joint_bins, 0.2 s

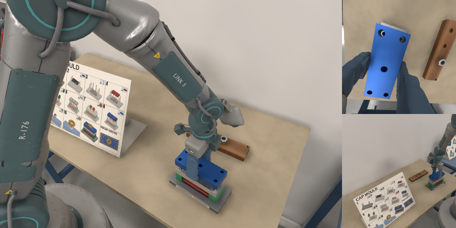R joints 13 26 123 6 26 61, 488 -93 124, 10 2 -99, 98 18 10, 59. Torso joints 246. Base. Camera 138 -391 758, 45 57 -69, 75 -66 -6

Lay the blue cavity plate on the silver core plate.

128 129 128 128 127 128 138 128 128 128 128
